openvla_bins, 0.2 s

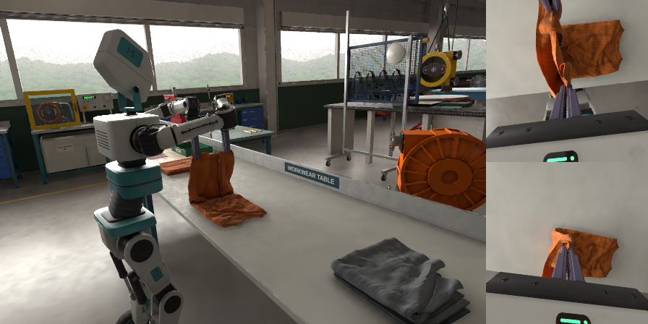R -82 -58 1613, 11 95 29, 55 18 -82, 5. L -229 -25 1520, 6 97 25, 55 18 -82, 4. Base. Camera 1417, -5 -97 -25

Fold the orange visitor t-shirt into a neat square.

135 143 122 128 128 128 0 135 142 123 128 128 128 0 128 128 128
